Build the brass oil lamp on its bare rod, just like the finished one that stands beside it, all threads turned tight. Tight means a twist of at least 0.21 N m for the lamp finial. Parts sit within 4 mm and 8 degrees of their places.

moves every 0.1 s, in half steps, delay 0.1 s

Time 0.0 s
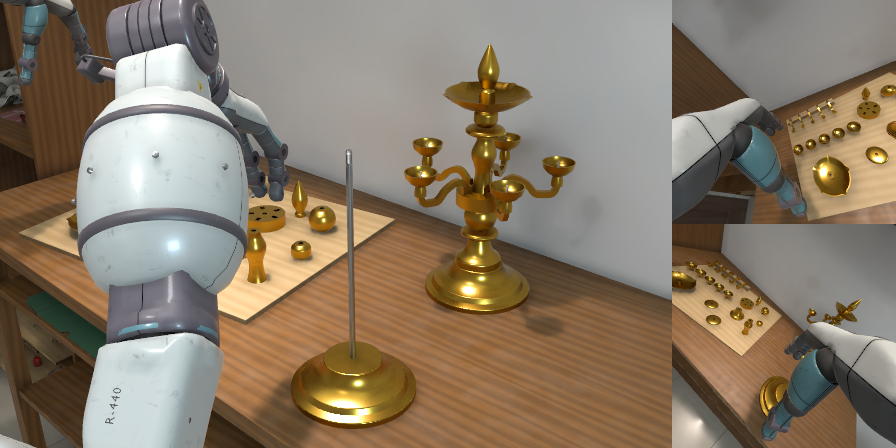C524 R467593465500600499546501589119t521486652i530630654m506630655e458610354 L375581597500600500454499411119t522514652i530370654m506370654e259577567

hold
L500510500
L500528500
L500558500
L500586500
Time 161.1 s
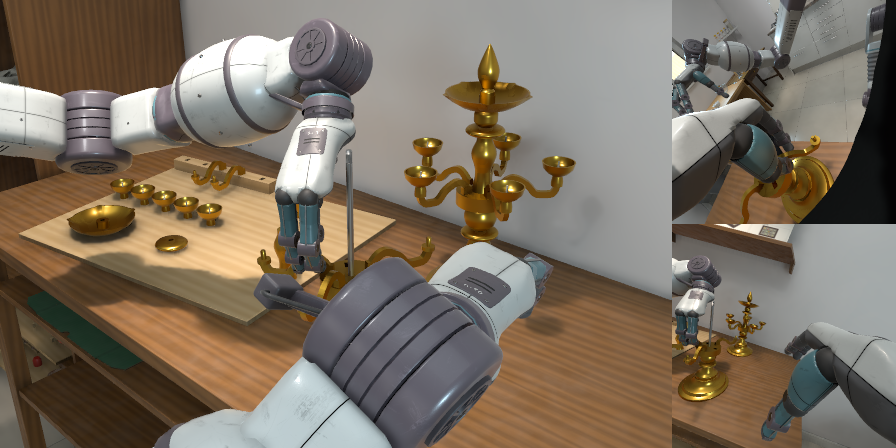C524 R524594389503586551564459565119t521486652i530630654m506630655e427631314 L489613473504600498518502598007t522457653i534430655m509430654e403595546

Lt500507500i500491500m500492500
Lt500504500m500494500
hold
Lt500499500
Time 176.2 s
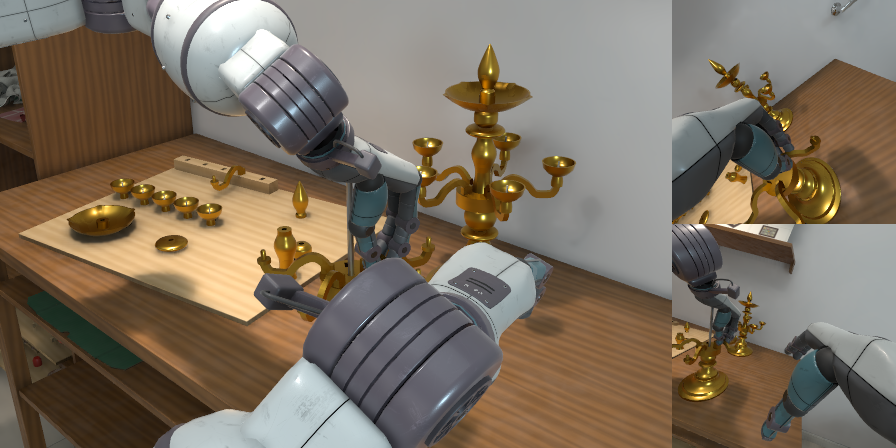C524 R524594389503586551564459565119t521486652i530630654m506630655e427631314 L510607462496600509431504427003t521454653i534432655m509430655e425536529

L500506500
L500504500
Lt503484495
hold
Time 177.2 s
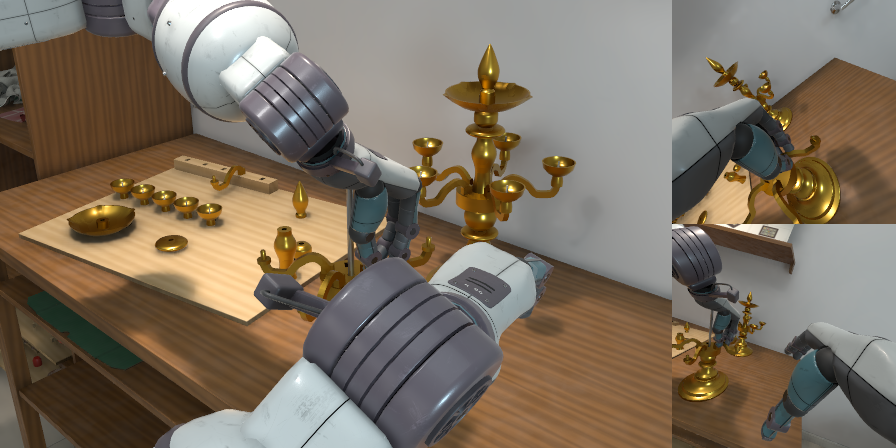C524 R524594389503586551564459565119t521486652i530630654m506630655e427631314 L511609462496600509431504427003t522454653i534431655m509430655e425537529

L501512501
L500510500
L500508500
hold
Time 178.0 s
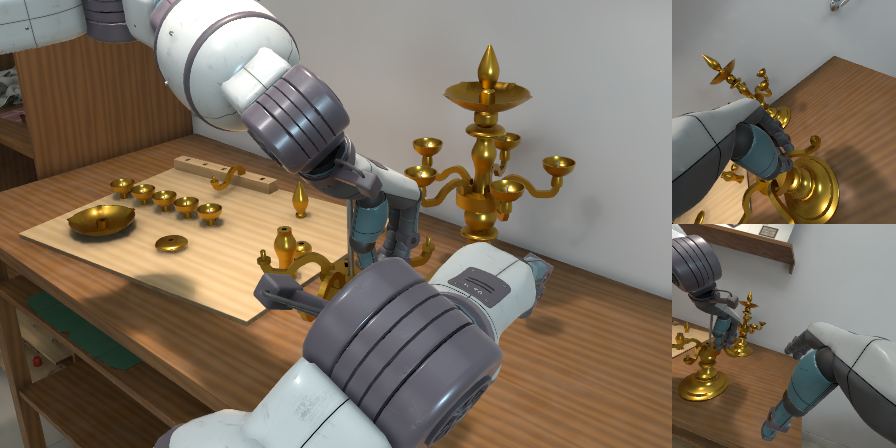C524 R524594389503586551564459565119t521486652i530630654m506630655e427631314 L511612462496600509431504427004t521455653i534431655m509430655e425539528

Lt500500499i500499500m500499500
Lt500501500i500499500m500498500
Lt500505500i500494500m500494500
Lt500509500i499491499m500492499
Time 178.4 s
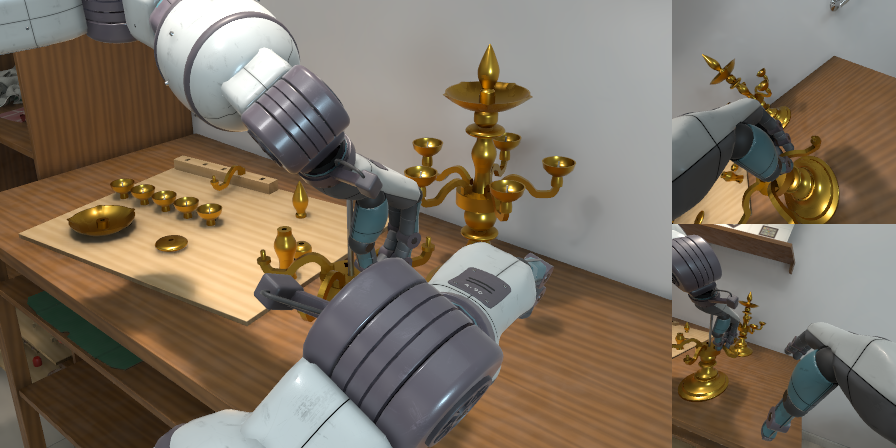C524 R524594389503586551564459565119t521486652i530630654m506630655e427631314 L511612462496600509431504427007t521457653i534430655m509428655e425539528

Lt500507500
Lt500503500
Lm500499500
hold
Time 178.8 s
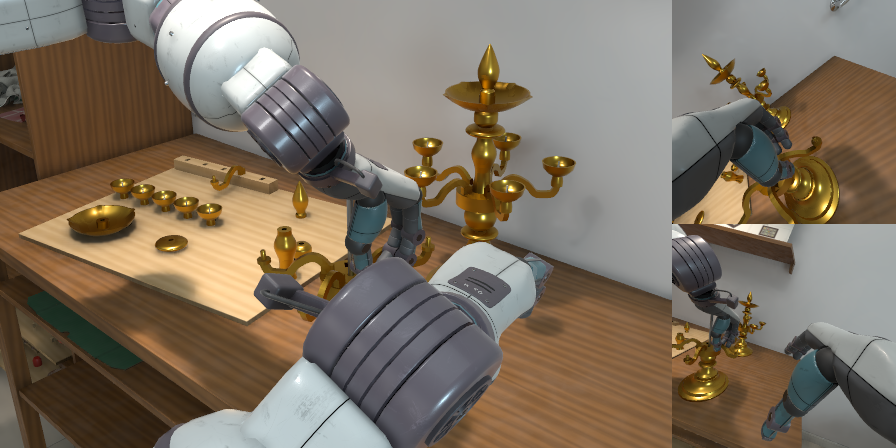C524 R524594389503586551564459565119t521486652i530630654m506630655e427631314 L511612462497600509431504427023t521464653i533421654m509420654e425539529

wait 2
L503484497
L506466500500498500500t500502500i500498500m500498500e500478494
L511450514500494500500e496472501
L518444539500490500500e491468508
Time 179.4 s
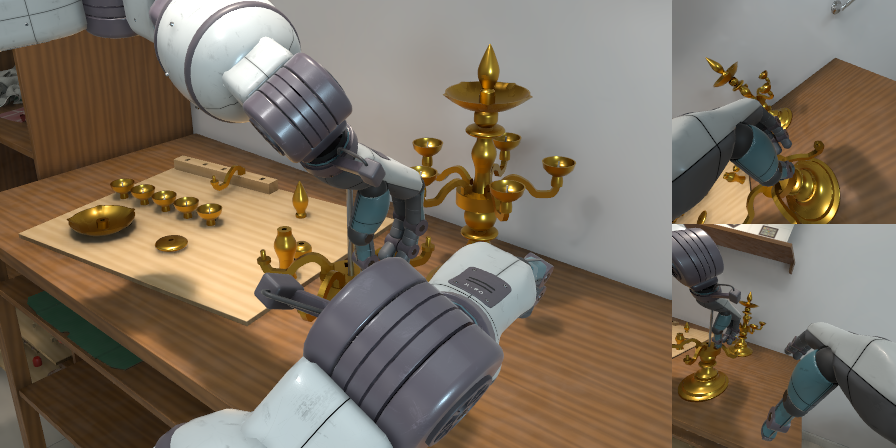C524 R524594389503586551564459565119t521486652i530630654m506630655e427631314 L512608462497600509432504427024t521464653i533420654m509420654e425537528

L525442573499482499500e484474524
L533438604497474497500e480470531
L534442620497470497500
L536438624497470497500
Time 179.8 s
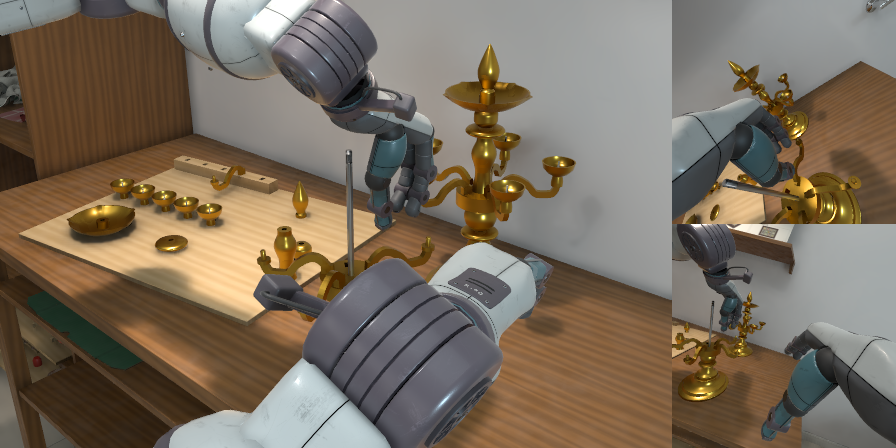C524 R524594389503586551564459565119t521486652i530630654m506630655e426631314 L517596478496600507443504418026t521465653i533419654m509418654e422531532

L531440622499470496500
L526448628499468496500e478482529
L511462630500468494500e472480535
L498472637502466496500
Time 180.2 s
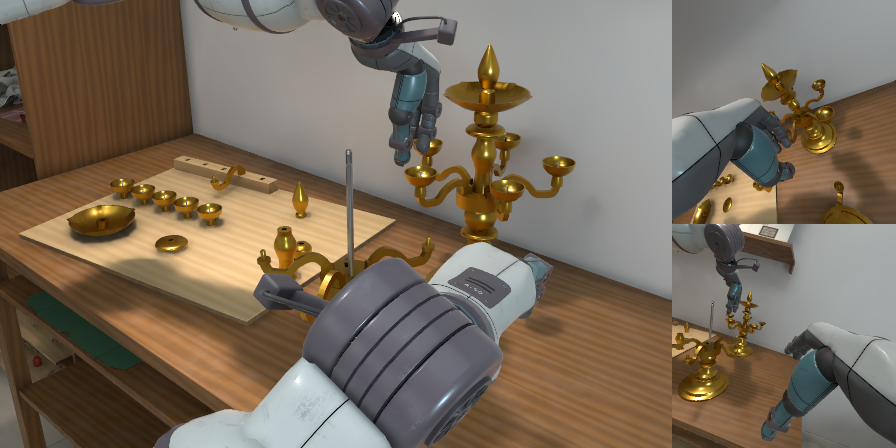C524 R524594389503586551564459565119t521486652i530630654m506630655e427631314 L522585503497600504462503407026t521465653i533419654m509418654e418528538

L479488637502464496500
L467502637500464494500e461510557
L455516632500466494500e451508564
L448524628502466496500e451512561
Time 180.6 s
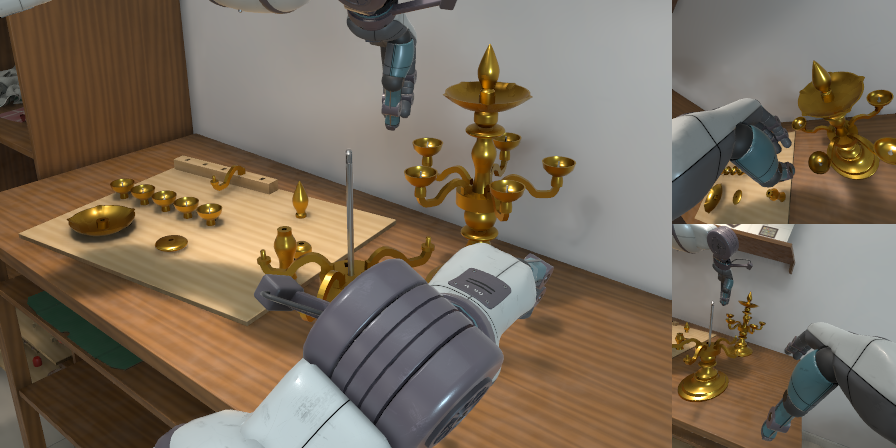C524 R524594389503586551564459565119t521486652i530630654m506630655e426631314 L518583531500600504486504401026t521465653i533419654m509418654e411527548

L438532620503468497500e448518561
L431540616503468497500e443524562
L428544613502470496500e442524561
L425548610502470496500e438528559
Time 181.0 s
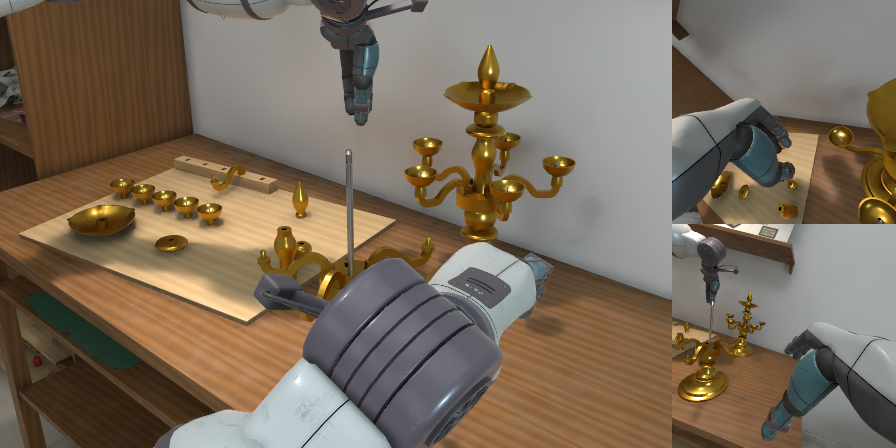C524 R524594389503586551564459565119t521486652i530630654m506630655e426631314 L505590555502600505509505400026t521465653i533419654m509418654e400531561

L426550607502470496500e437526555
L426550607503470497500e440528550
L426550607503470497500e441530545
L426550607503470497500e438530543
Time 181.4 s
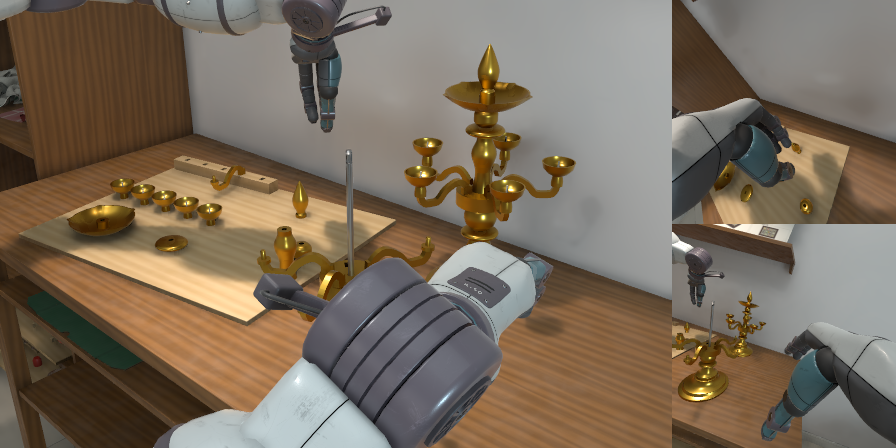C524 R524594389503586551564459565119t521486652i530630654m506630655e427631314 L490600577504600507529506405026t521465653i533419654m509418654e387536573

L426548607502470496500e438526540
L424552609500470497500e440528535
L424550609500470497500e440528533
L427548609502470496500e448524527
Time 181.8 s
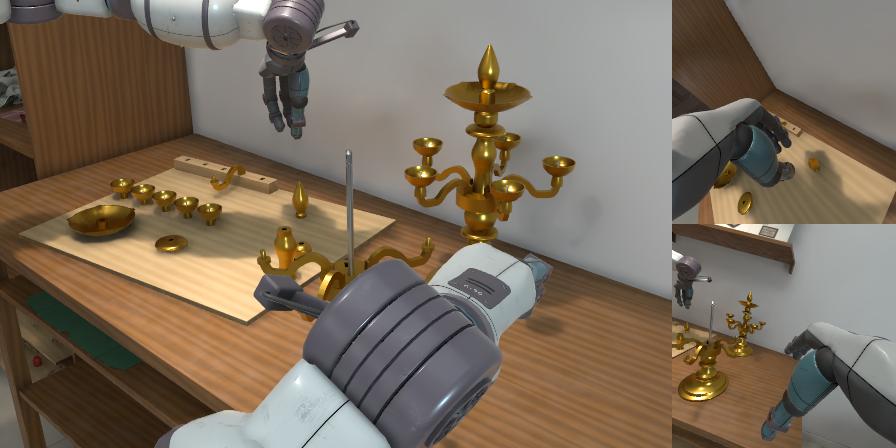C524 R524594389503586551564459565119t521486652i530630654m506630655e426631314 L474610598505600508549505413026t521465653i533419654m509418654e374542581

L426550607503470497500e449526524
L426548607503470497500e451526522
L426548607502470496500e454526519
L426550607502470496500e457526516
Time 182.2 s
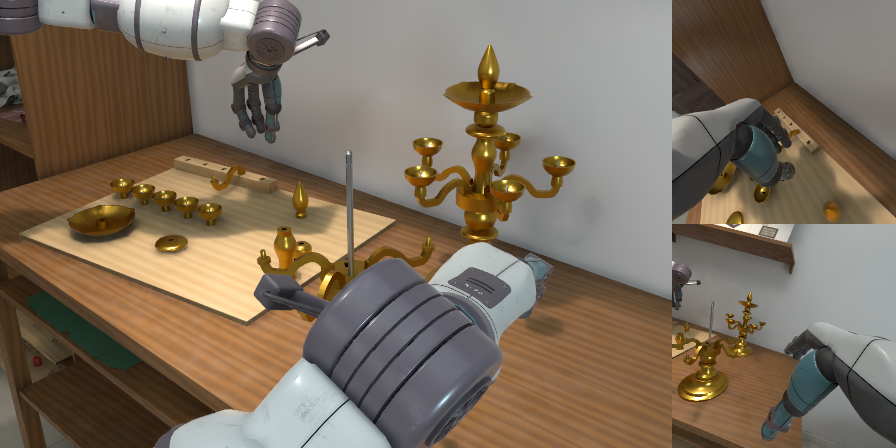C524 R524594389503586551564459565119t521486652i530630654m506630655e426631314 L459620620505599511566504425026t521465653i533419654m509418654e364547586

L427548606504472496500e463524513
L429552599503474497500e471528511
L446556579503478497500e484528504
L464566552501484499500e496532498
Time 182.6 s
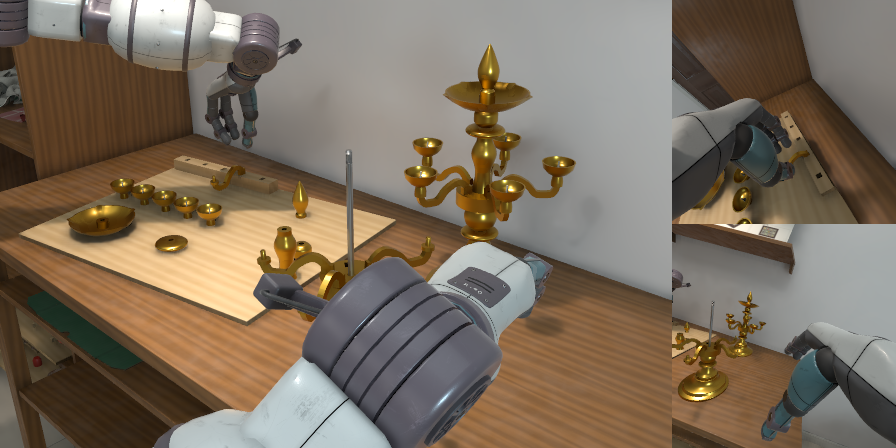C524 R524594389503586551564459565119t521486652i530630654m506630655e427631314 L445630641506599513579503439026t521465653i533419654m509418654e356553589

L484564524e504528496
L496548507
L500524500501500499500
hold
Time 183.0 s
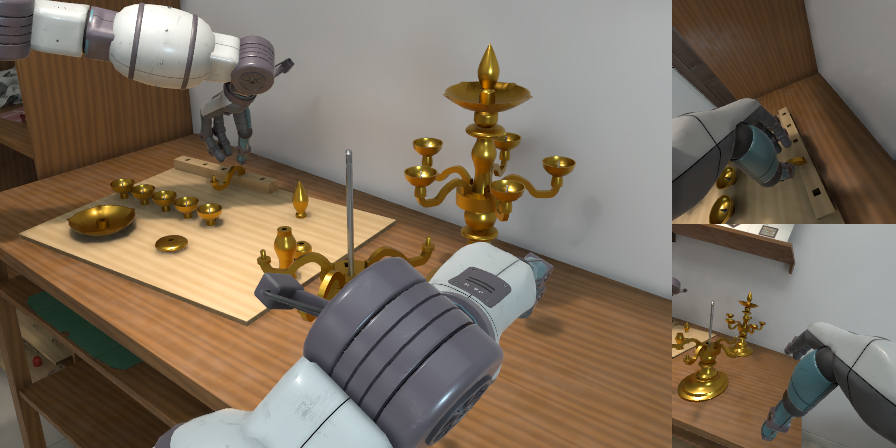C524 R524594389503586551564459565119t521486652i530630654m506630655e427631314 L441641646505599513582503443026t521465653i533419654m509418654e356558588

hold
hold
hold
L503512500t500497500i500503500m500503500
L506524500t500496499i500501500m500501500
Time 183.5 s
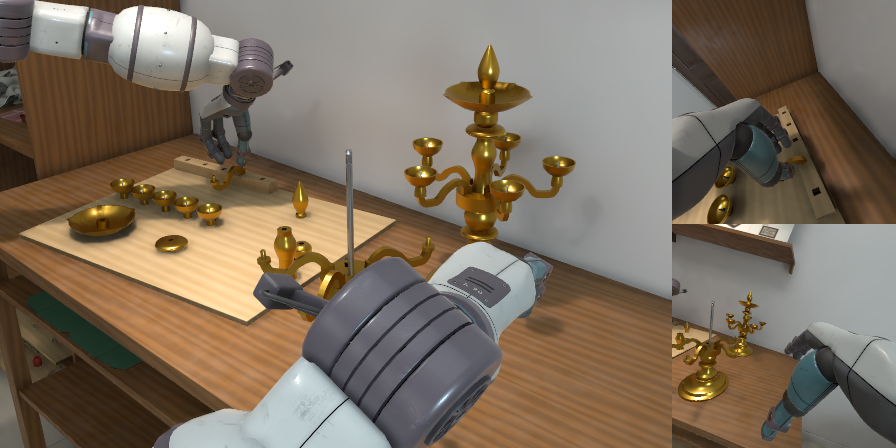C524 R524594389503586551564459565119t521486652i530630654m506630655e427631314 L441642645506599514582503443026t521465653i533419654m509418654e356559588

L504532499t501491498i500503499m500503499
L503526500t500499500i500501500m500502500
L500516500t500497500i500501500m500502500
L500506500500502500500t500494499i500503500m500504499
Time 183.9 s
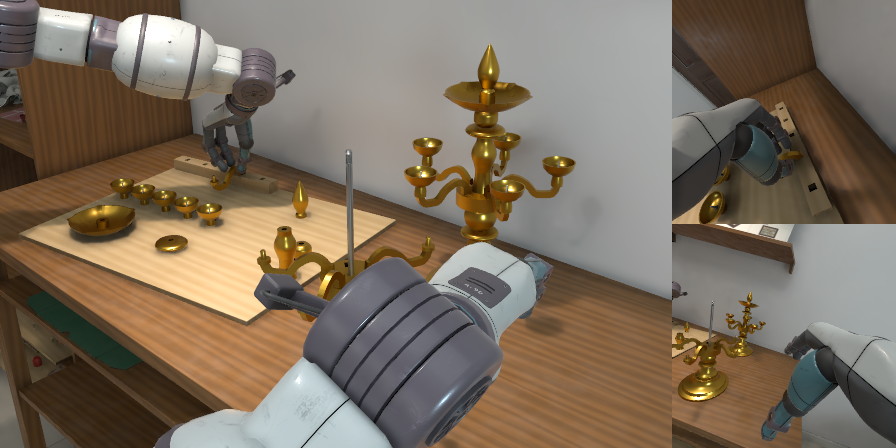C524 R524594389503586551564459565119t521486652i530630654m506630655e427631314 L442647645506599513582503443017t522459652i533421654m509421654e358562587

Lt500502500i500501500m500500501
Lt500499500m500501500
Lt500503502m500500501
Lt500498501i500503501m500504500
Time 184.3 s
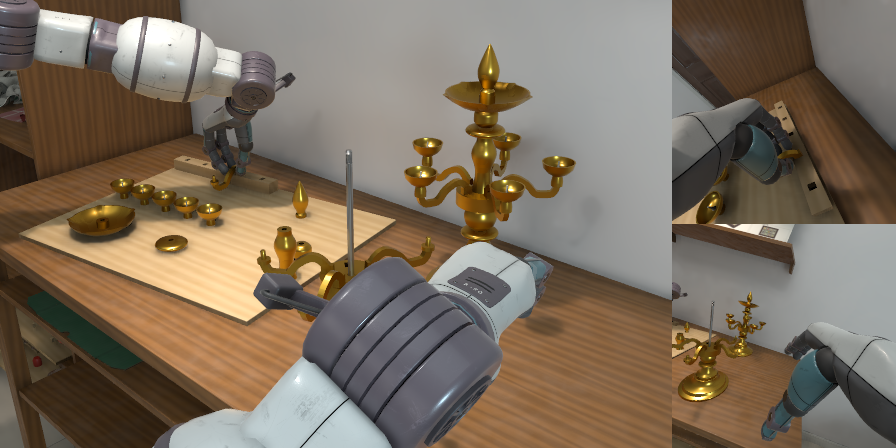C524 R524594389503586551564459565119t521486652i530630654m506630655e427631314 L442648645506599513582503443016t522459652i533423654m509423655e358562587

Lt500497500m500505500
Lt500494500i500505500m500505500
Li500506500m500505500
Lt500496500i500506500m500505500
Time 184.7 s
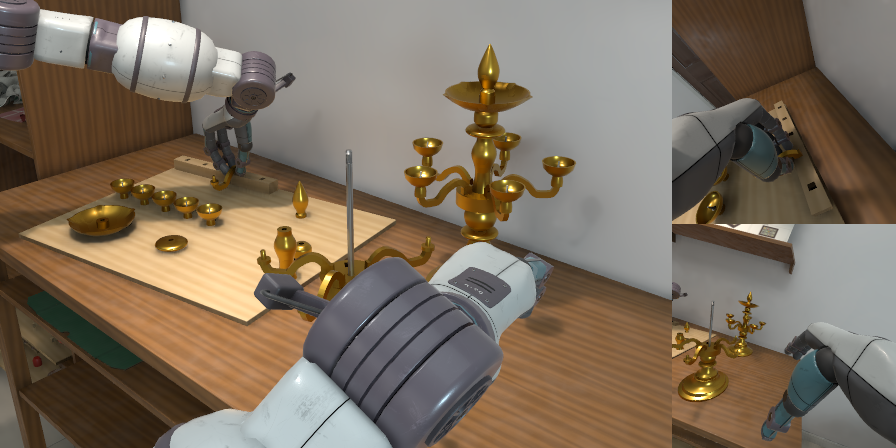C524 R524594389503586551564459565119t521486652i530630654m506630655e427631314 L442648645506599513582503443009t522456653i533426655m509427655e358562587

Lt500501500i500506500m500501500
L500500500t500495499i500502499m500502499
Lt501489497i499504498m499504498
Lt501483494i499506497m499507496
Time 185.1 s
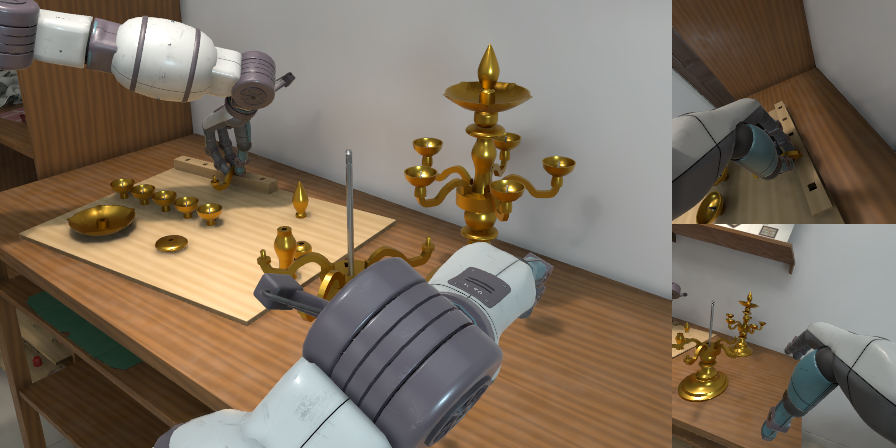C524 R524594389503586551564459565119t521486652i530630654m506630655e427631314 L442647645506599513582503443006t522456654i534430655m509430655e358562587

Lt501483494
Li498508497m500508496
hold
L500494500
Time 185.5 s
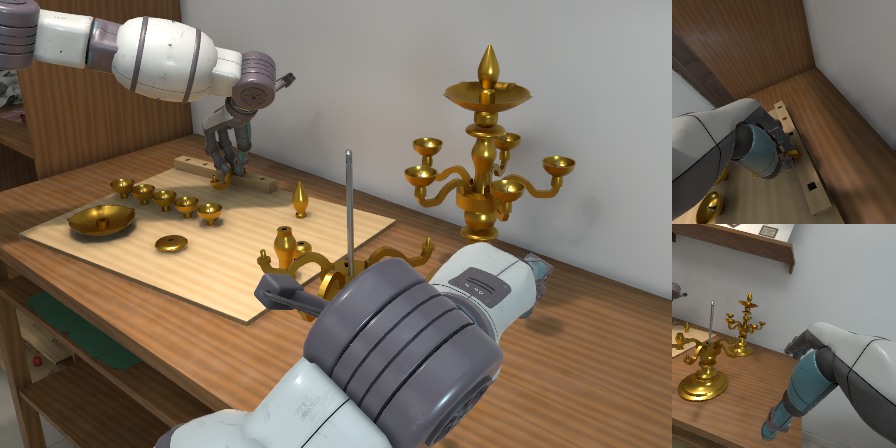C524 R524594389503586551564459565119t521486652i530630654m506630655e427631314 L442648645506599513582503443003t522453653i534430655m509430654e358562587

L500488500m499508497
L500474500
L500462500
L500456500
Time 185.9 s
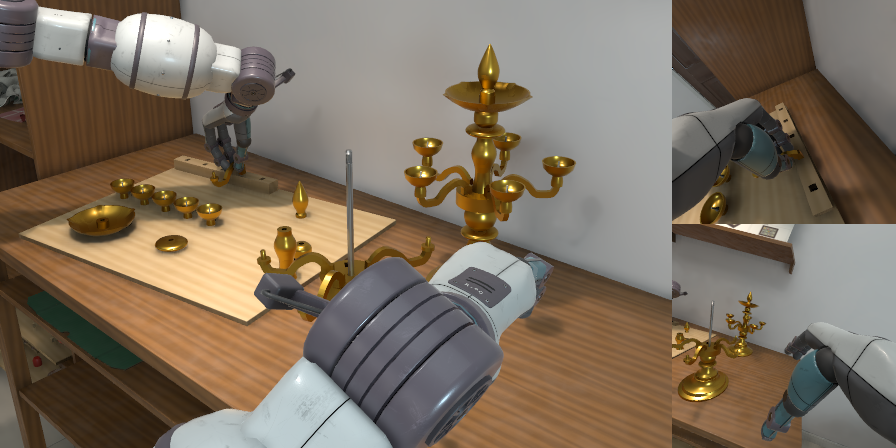C524 R524594389503586551564459565119t521486652i530630654m506630655e427631314 L442644645506599513582503442003t521453653i533430655m509430655e357561588

L500460500e498478504
L500472500e500482503
hold
hold
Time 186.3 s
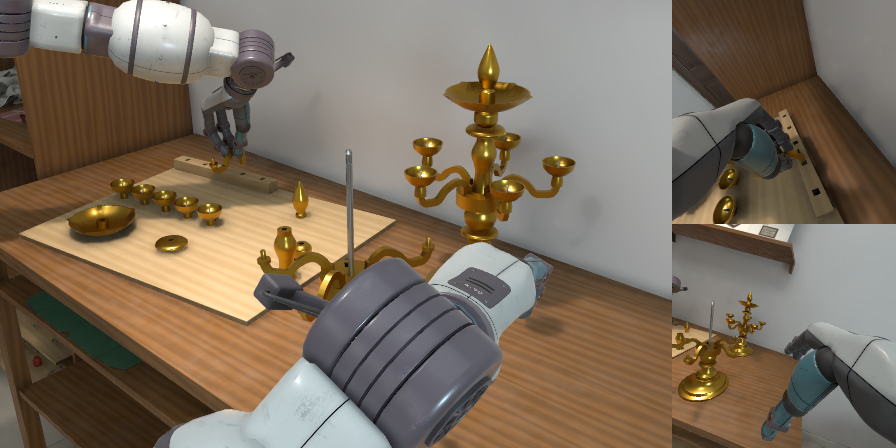C524 R524594389503586551564459565119t521486652i530630654m506630655e427631314 L442637645506599514582503442003t521453653i533430655m509430655e356557588

hold
hold
L500486497
L502472490500502500500
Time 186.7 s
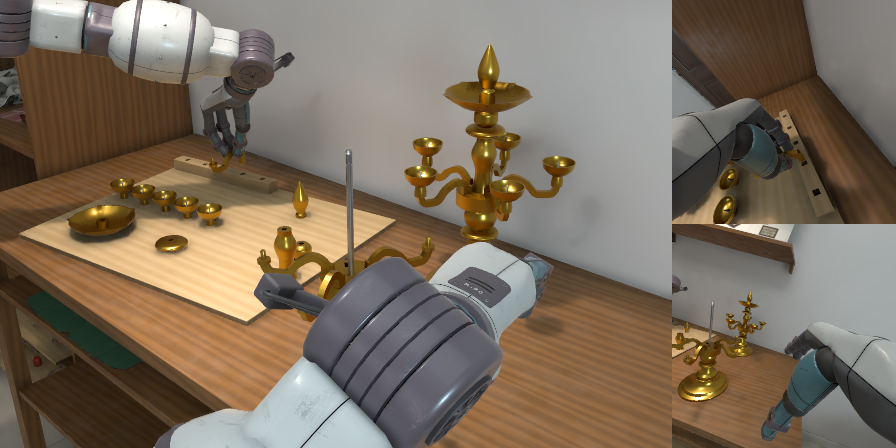C524 R524594389503586551564459565119t521486652i530630654m506630655e427631314 L442637646506599513582503443003t521453653i533430655m509430655e356557588

L511468471500512500500
L520474445499524501500
L530478416500536503500e479478507
L536476396500544503500e479474507
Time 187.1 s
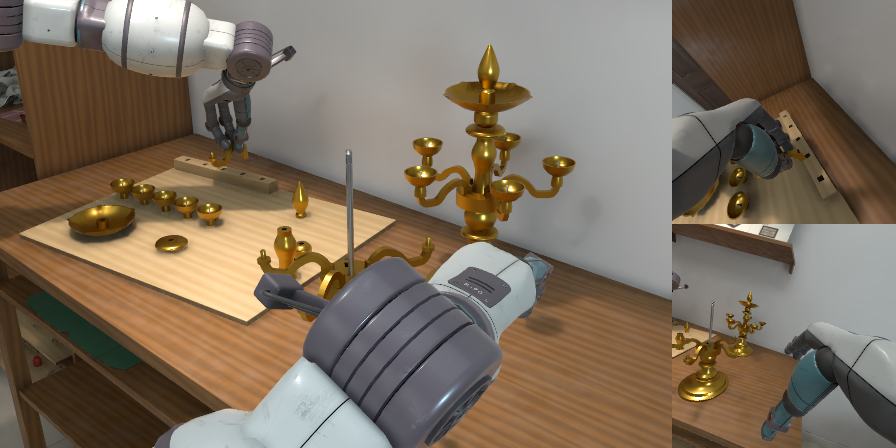C524 R524594389503586551564459565119t521486652i530630654m506630655e427631314 L445632638507599513575503434003t521453653i533430655m509430655e353555589

L541474386499550501500e486476505
L539474385497550503500e487480504
L541472386497550503500e496480501
L541474386499550501500e500482500
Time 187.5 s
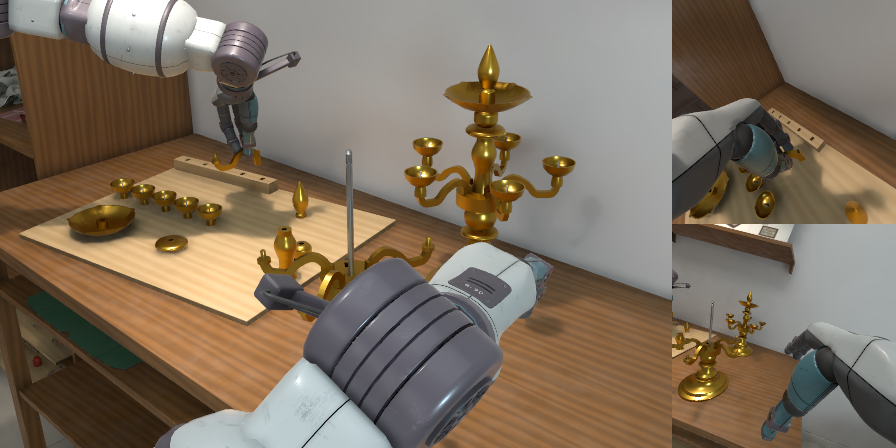C524 R524594389503586551564459565119t521486652i530630654m506630655e427631314 L453627615509599510549504413003t521453653i533430655m509430655e350550590

L542474385499550501500e504484499
L542474385499550501500e509484497
L541474386497550503500e513484496
L541474386497550503500e519482493
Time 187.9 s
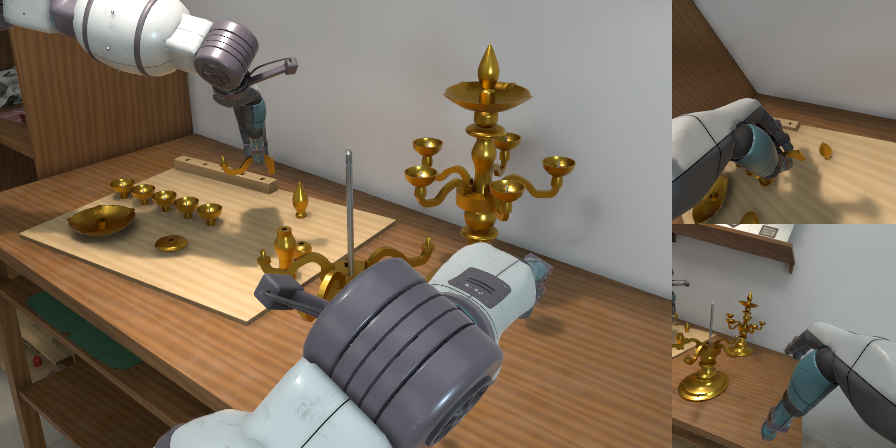C524 R524594389503586551564459565119t521486652i530630654m506630655e427631314 L461622592511599507516505401003t521453653i533430655m509430655e351546590

L541472386499550501500e523482492
L541472386499550501500e523484492
L541476386499550501500e529486489
L542472388499550501500e530484488
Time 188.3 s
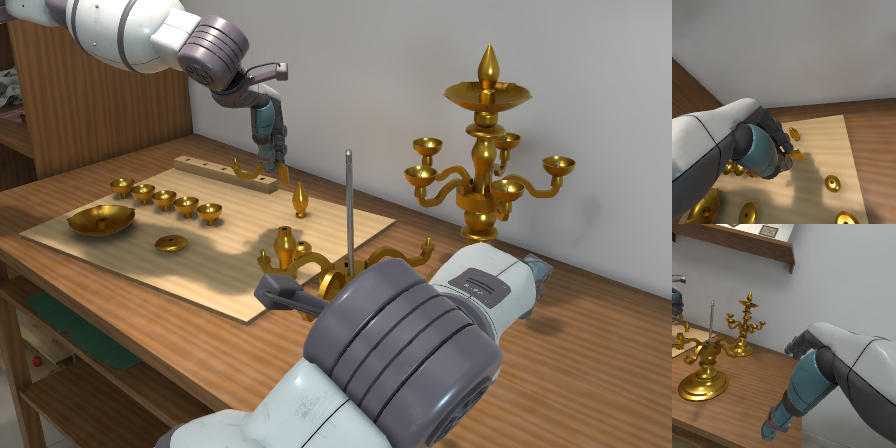C524 R524594389503586551564459565119t521486652i530630654m506630655e427631314 L470617569510599503481505402003t521453653i533430655m509430655e355543589

L542472388501550501500e534482487
L541474386501550501500e536484485
L542474385499550501500e537486484
L543472386499548501500e539482482
